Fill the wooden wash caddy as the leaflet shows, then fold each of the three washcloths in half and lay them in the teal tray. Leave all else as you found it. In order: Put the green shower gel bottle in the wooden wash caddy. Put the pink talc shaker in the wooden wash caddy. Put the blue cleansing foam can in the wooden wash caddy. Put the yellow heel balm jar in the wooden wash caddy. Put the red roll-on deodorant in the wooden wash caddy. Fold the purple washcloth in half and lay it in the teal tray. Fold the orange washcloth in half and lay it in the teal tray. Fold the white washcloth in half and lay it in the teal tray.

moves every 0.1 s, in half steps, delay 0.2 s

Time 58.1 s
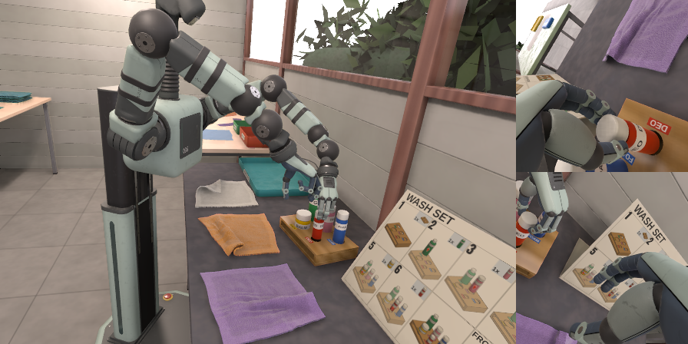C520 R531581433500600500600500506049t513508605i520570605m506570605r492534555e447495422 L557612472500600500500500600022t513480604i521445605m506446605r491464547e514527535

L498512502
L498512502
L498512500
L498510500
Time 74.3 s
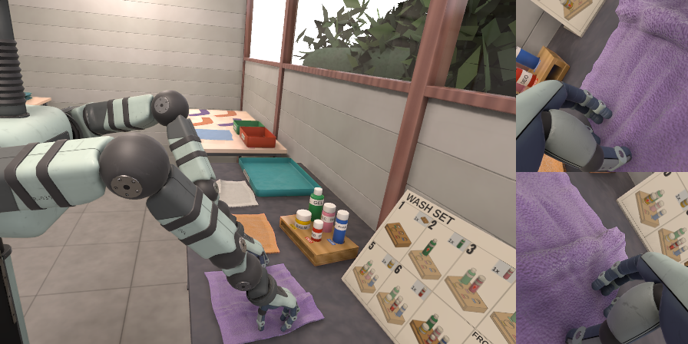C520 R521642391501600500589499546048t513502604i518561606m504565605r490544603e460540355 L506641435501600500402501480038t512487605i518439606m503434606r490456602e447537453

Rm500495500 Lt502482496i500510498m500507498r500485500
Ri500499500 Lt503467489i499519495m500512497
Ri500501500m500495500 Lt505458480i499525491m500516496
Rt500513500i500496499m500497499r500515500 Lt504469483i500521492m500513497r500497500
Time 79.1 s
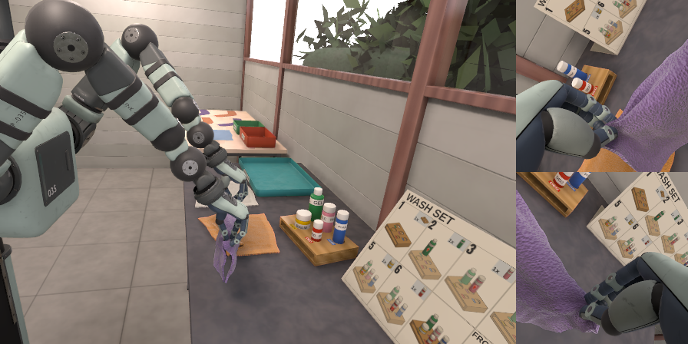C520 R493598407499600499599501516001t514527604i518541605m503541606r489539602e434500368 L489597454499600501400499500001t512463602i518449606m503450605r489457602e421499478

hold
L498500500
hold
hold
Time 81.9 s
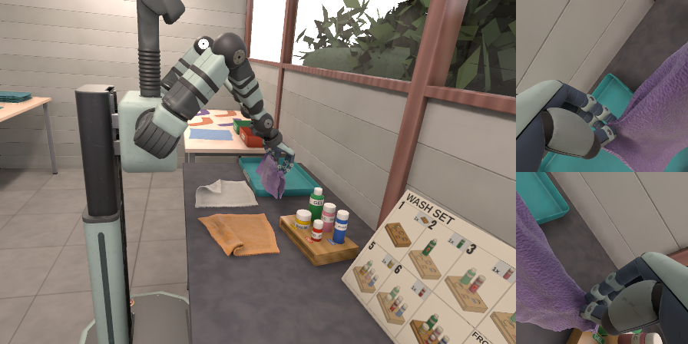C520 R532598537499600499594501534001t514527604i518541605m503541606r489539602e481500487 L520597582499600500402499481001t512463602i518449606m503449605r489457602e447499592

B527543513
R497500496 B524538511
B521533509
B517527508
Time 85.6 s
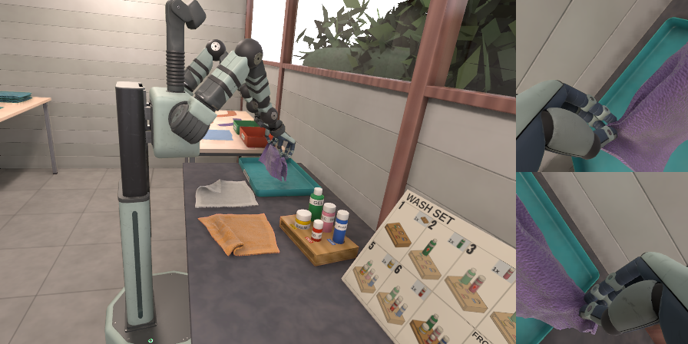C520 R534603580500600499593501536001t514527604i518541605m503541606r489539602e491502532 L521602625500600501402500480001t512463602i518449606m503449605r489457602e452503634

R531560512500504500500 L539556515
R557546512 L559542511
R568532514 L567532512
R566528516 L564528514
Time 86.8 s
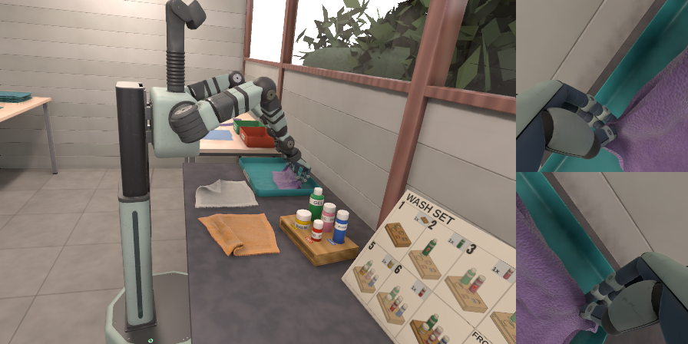C520 R561632589500600499595500531001t514527604i518541605m503541606r489539602e507534544 L552631636499600500401499484001t512463602i518449606m503449605r489457602e476536634

R528522507 L529520505
R515512503502500500500 L515510503
R504504499 L502504502500500498500
hold
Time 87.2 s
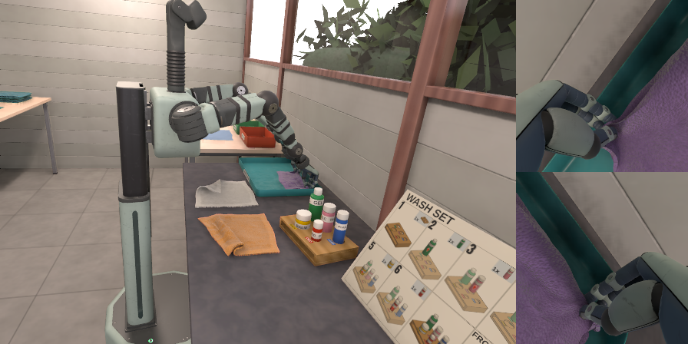C520 R569638591500600499595500531001t514527604i518541605m503541606r489539602e509542546 L559637638499600500401499484001t512463602i518449606m503449605r489457602e479545632

hold
hold
R498500498t505541476 L498500498t506469479
R498498498t503533485i498483491m501493495r499505500 L498498498t504478488i498520491m501508497r500496500
Rt500510496i500504499m500509499r499512500 Lt502500499i499504497m500498499r500492500
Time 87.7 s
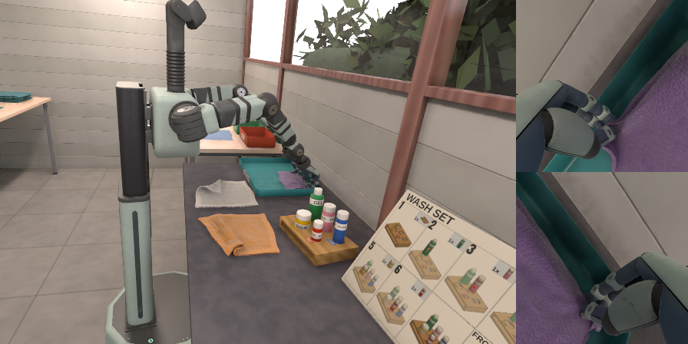C520 R570638592500600500595500531001t514527604i518541605m503541606r489539602e509543545 L560637638500600500401500484001t512463602i518449606m503449605r489457602e479546632

R498494498t499493500i500516500m501516499r500518500 L498494498t500516502i498492499m500492500r500484500
R498480498t499489500i500516499r500513500 L498478498t499519502i496490499m500492500
R497462494t499487501i499515499m501512500r501509500 L495458495t500518502i497490500m500492501
R489448486500498500500t499494500i500506500m500506500r501506500 L481444485500498502500t500508501i499496500m500497500
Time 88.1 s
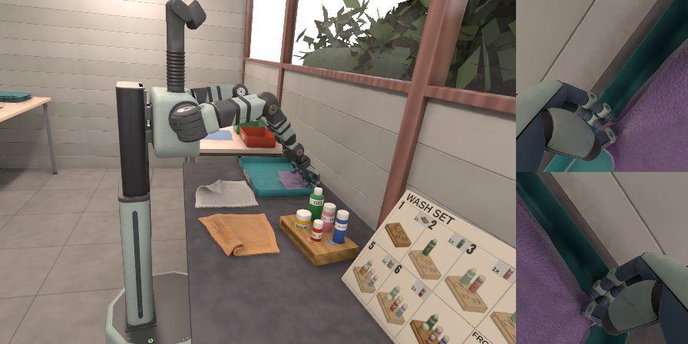C520 R570637591500600500595500531013t513527604i518552605m503553605r489553602e509541545 L560636638500600500401500484013t513471603i519446605m503444605r489445602e479543632

R479438474498496502500t500499500i500501500m500502500 L465436474501496504500t500501500
R465436456497492505500r500502500 L448436461499494504500i501501500m500501500
R456438441497490507500 L433440450499492506500
R453440434497490507500 L426442445499490506500i500501500e461422489
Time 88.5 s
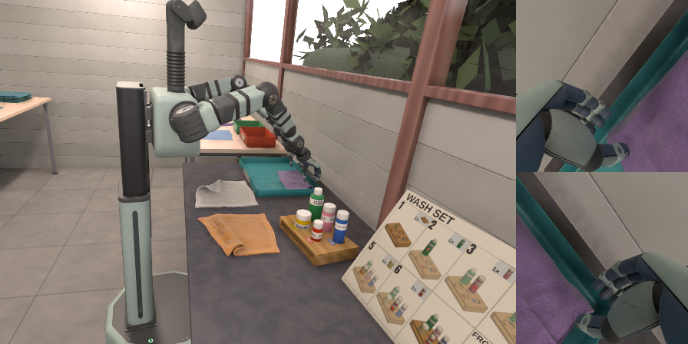C520 R568627589499600500595501532030t513518604i518561605m503560605r490560602e508531542 L556626635499600500402499483031t513483604i517439605m503440605r489440602e476533632

R450442432497490507500 L426444445499490506500
R450442432497490507500 L427444447498490509500
R451442434497490507500 L427444447498490509500
R451442434495490507500 L424444445500490508500
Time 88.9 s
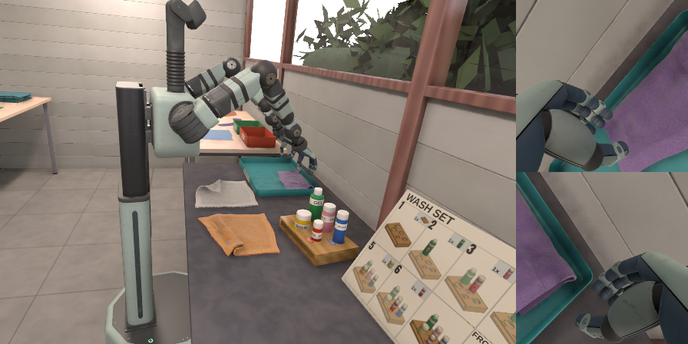C520 R558614575495600497592506539029t513519604i518560605m503560605r489560602e504513530 L541612624495600499403495476029t513481604i518440605m503440605r489440602e468516629

R451444434495490507500 L424444445500490508500
R456448439497490507500 L431448450499490506500
R461454446497492507500 L439454457499492506500
R470466461497494505500 L453466466499494504500
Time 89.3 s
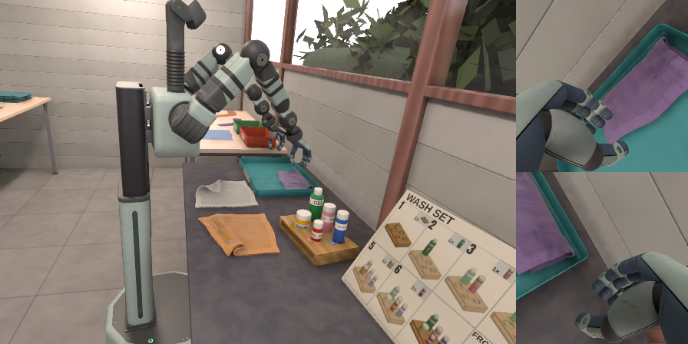C520 R547601561490599495588511546029t513519604i518560605m503560605r489560602e495500515 L525600612490599497406489469028t513481604i518441605m503440605r489440602e457502623

R479478475498496502500 L469478477499496504500
R490490488 L486490490
R497498496 L496498499
hold
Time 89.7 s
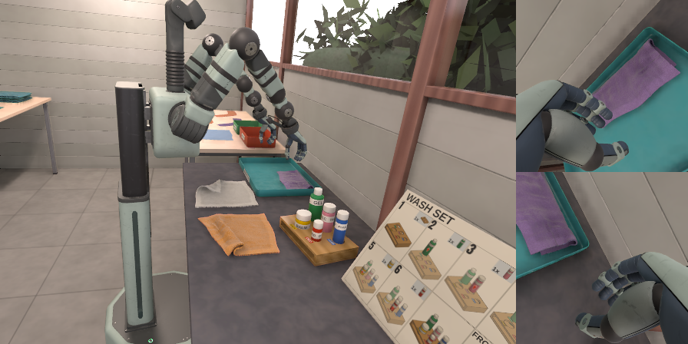C520 R540592552488599493585514550029t513519604i518560605m503560605r489560602e487494504 L515591604487599495408486464028t513481604i518441605m503440605r489440602e449495618

hold
hold
B495497498
B487491494
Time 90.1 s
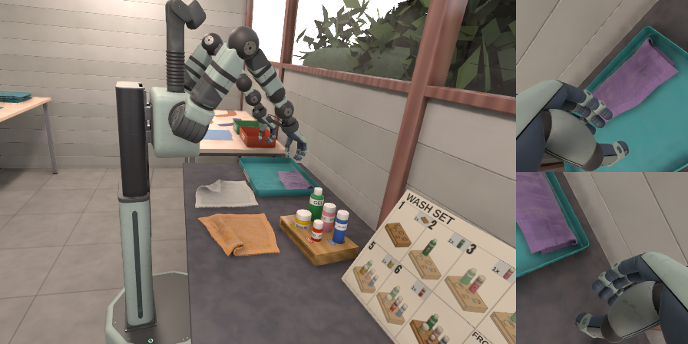C520 R540592552487599493585515550029t513519604i518560605m503560605r489560602e487494504 L515591604486599495408485464028t513481604i518441605m503440605r489440602e449495619

B478484489
B470479484
B461474480
B455471478
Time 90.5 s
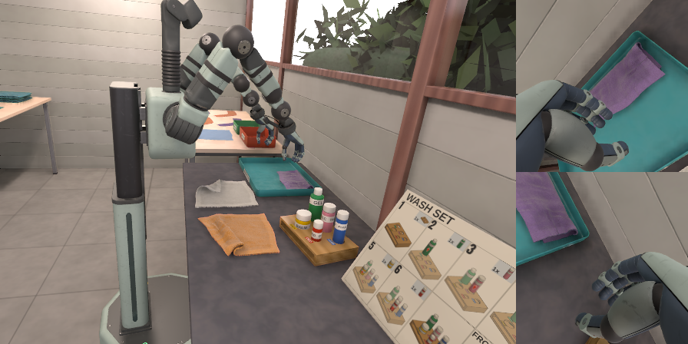C520 R536592543487599493586515548029t513519604i518560605m503560605r489560602e483493498 L512591596486599495407485466028t513481604i518441605m503440605r489440602e446495613

B451467476
B448465474
B446464473
B444464472
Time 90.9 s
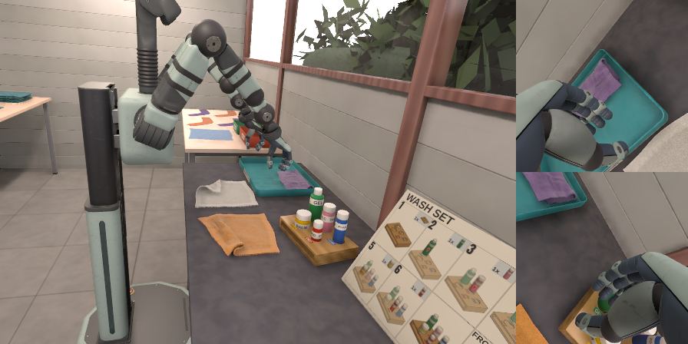C520 R518592510487599494590515541029t513519604i518560605m503560605r489560602e461494469 L498591565486599496405485474028t513481604i518441605m503440605r489440602e434495586

B446464473
B449466475
B454469477
B459473479
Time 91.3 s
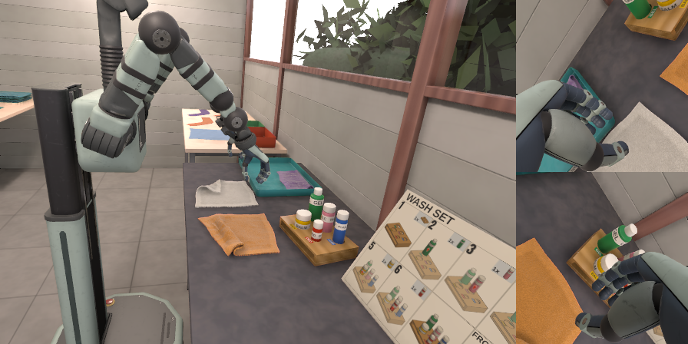C520 R497592479486599495593514534029t513519604i518560605m503560605r489560602e437494442 L482591535486599498403485482028t513481604i518441605m503440605r489440602e420495562

B466477483
B474483487
B483488491
B492494496
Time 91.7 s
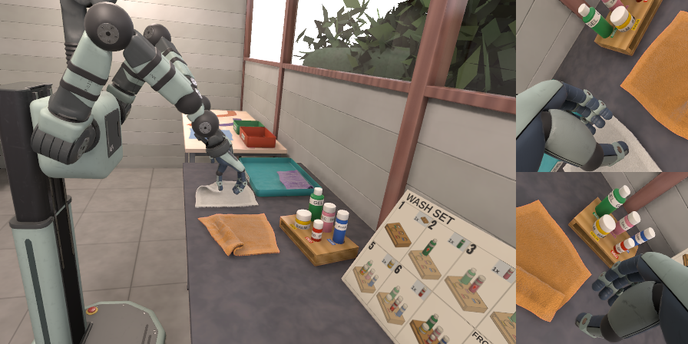C520 R484592461486599496595514529029t513519604i518560605m503560605r489560602e423494429 L471591518485599499402485487028t513481604i518441605m503440605r489440602e412495549

hold
hold
hold
L496500499
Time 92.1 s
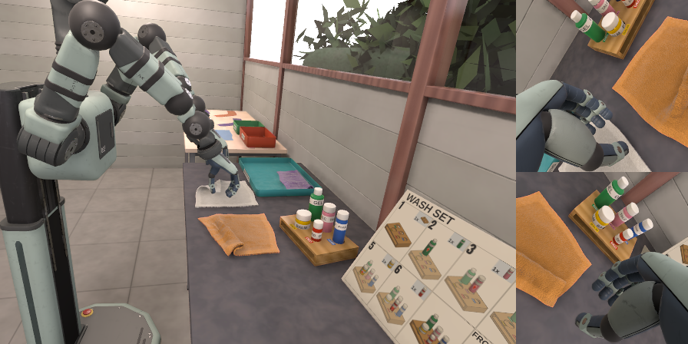C520 R481592457486599496595515528029t513519604i518560605m503560605r489560602e418494424 L469591514485599499402485488028t513481604i518441605m503440605r489440602e409495544

hold
hold
hold
R498520502498500502500t500499500i500501500m500502500r500501500
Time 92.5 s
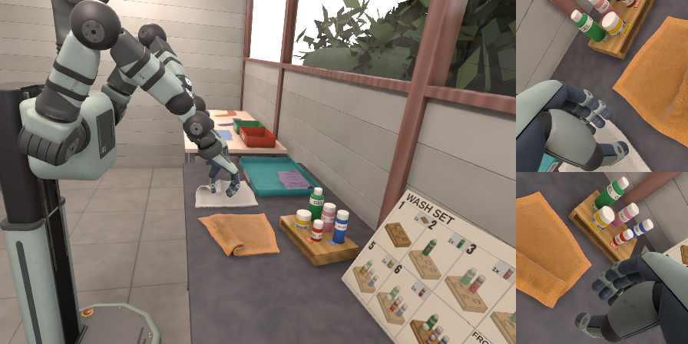C520 R481592457486599496595515528029t513519604i518560605m503560605r489560602e418494424 L469591514485599499402485488028t513481604i518441605m503440605r489440602e409495544

R498544502499500504500t500495500i500504500m500505500r500505500
R501568504499500506500t500492500i500508500m500508500r500508500
R501584504498500509500t500489500i500510500m500510500r500510500
R501594506496500511500t500489500i500511500m500511500r500511500
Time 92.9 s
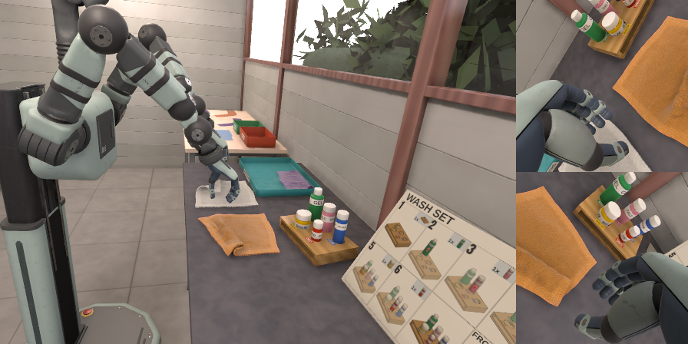C520 R481600458483598495594518528037t513515604i518564605m503564605r489565602e424497426 L469591514485599499402485488028t513481604i518441605m503440605r489440602e409495544

R501596506496500511500t500492500
R501592506498500509500m500504500
R499590504498500509500
R498580502499500506500
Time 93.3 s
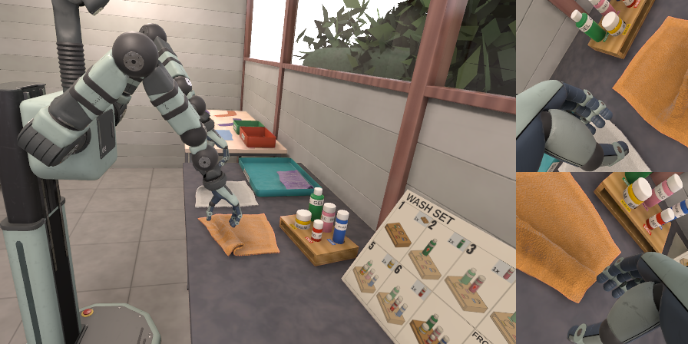C520 R481618459476597493593525527057t513505604i518575605m503575605r489575603e434506430 L469591514485599499402485488028t513481604i518441605m503440605r489440602e409495544

R498568502
R498550502500500500500
R498534500
R498518500
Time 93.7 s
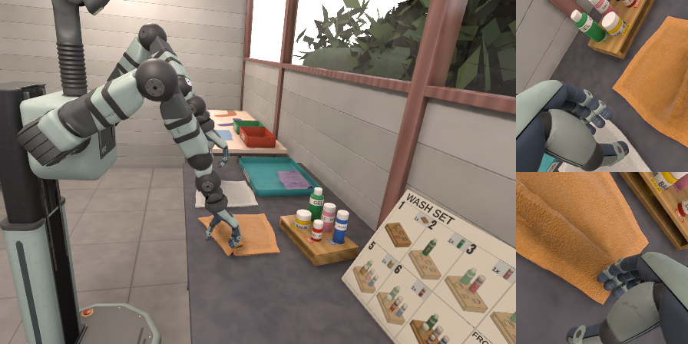C520 R481636459472596492592529527059t513504604i518575605m503575605r489576602e445520435 L469591514485599499402485488028t513481604i518441605m503440605r489440602e409495544

hold
R498502500
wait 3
R498504500
hold
R498506500
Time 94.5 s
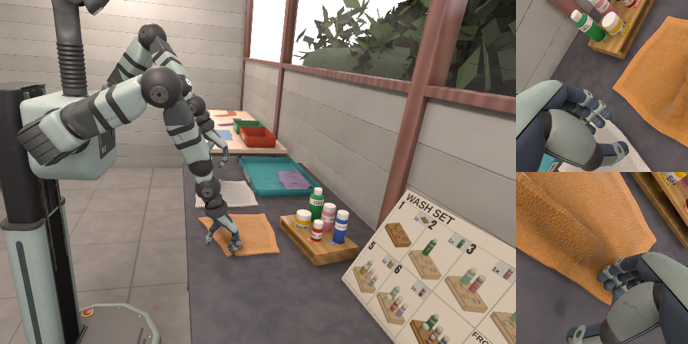C520 R481638459472596492592529527059t513504604i518575605m503575605r489576602e446522435 L469591514485599499402485488028t513481604i518441605m503440605r489440602e409495544

hold
R498506498
R487504496i500500501
R477504494
